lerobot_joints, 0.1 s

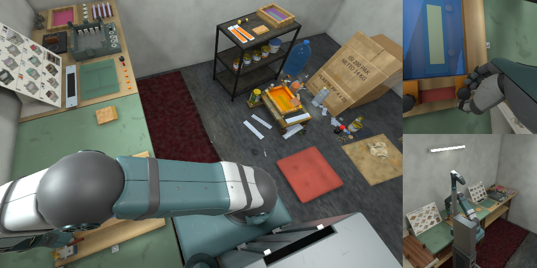R joints -79 47 84 49 -145, 204 569 79, 43 42 -80, -57 -55 -60, 35, tips 15 22 124, 24 72 126, 7 72 125. Torso joints 695. Base. Camera 2 150 766, 47 -18 -87, -35 -94 0
{"j1.pos": -78.9, "j2.pos": 47.2, "j3.pos": 83.7, "j4.pos": 49.1, "j5.pos": -145.1, "grip.pos": 36, "thumb_x.pos": 15.5, "thumb_y.pos": 22.0, "thumb_z.pos": 124.3, "index_x.pos": 23.9, "index_y.pos": 72.0, "index_z.pos": 125.7, "middle_x.pos": 6.6, "middle_y.pos": 71.9, "middle_z.pos": 125.1, "t1.pos": 694.8, "forward.pos": 0.0, "left.pos": 0.0, "turn_left.pos": 0.0}

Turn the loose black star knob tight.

{"j1.pos": -77.7, "j2.pos": 46.1, "j3.pos": 86.3, "j4.pos": 47.5, "j5.pos": -167.3, "grip.pos": 37, "thumb_x.pos": 15.6, "thumb_y.pos": 22.2, "thumb_z.pos": 124.4, "index_x.pos": 23.9, "index_y.pos": 72.8, "index_z.pos": 125.6, "middle_x.pos": 6.6, "middle_y.pos": 72.0, "middle_z.pos": 125.1, "t1.pos": 694.8, "forward.pos": 0.0, "left.pos": 0.0, "turn_left.pos": 0.0}
